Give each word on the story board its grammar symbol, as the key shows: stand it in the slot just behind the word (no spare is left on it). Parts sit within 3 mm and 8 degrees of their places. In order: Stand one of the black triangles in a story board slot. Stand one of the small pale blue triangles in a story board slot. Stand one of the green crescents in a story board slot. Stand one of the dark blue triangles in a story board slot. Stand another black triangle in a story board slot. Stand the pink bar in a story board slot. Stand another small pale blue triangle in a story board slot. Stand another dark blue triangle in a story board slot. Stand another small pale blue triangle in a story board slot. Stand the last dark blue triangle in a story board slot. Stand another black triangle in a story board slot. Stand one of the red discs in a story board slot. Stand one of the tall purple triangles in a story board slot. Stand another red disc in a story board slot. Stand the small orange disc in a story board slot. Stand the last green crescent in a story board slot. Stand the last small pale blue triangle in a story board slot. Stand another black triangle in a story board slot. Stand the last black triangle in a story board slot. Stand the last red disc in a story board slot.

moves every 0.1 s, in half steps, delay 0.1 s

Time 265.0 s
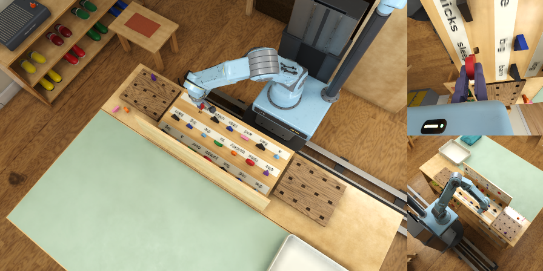C569 R479824411501600500443500418011e539719393

hold
hold
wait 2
R498504496
R497508495
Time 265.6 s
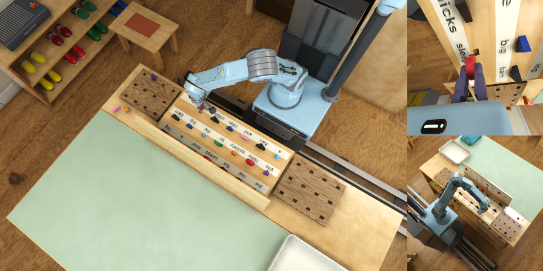C569 R479825411500600500443500418011e537720393

R497510495
R497508497
R497508497
R498508496
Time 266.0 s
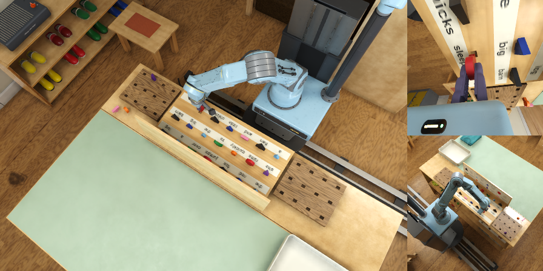C569 R478827410500600500443500418011e536721392

R500508497
R500508500
R499510502
R500512500
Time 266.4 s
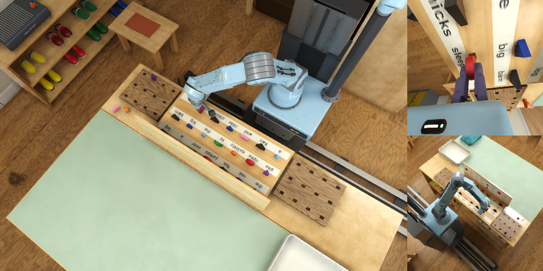C569 R478829410500600500443500418011e535722391

R500512500
R502512501
R500512500
R500510500500500500500
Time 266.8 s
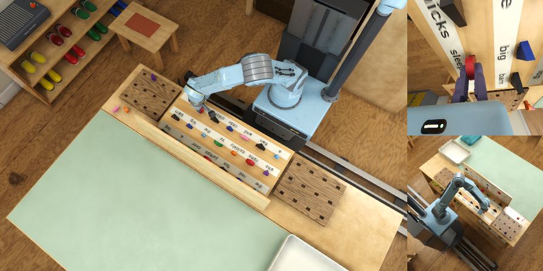C569 R478832410500600500443500418011e533724391

R500506500
hold
hold
R500500500
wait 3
R500500500500500500511
hold
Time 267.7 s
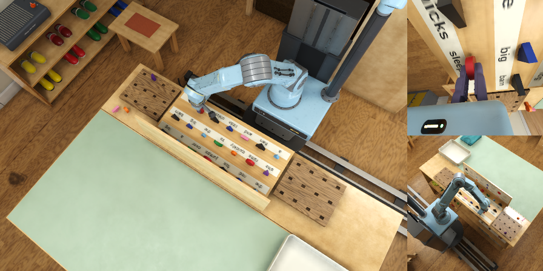C569 R478832410500600500443500418011e533724391

hold
hold
hold
R498498499
R498490499
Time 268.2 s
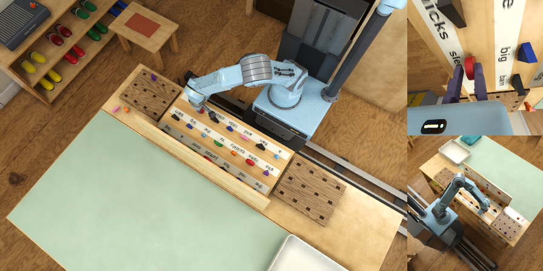C569 R478832410500600500443500418022e533724391

R498468499
R503446503
R511432515
R520430529
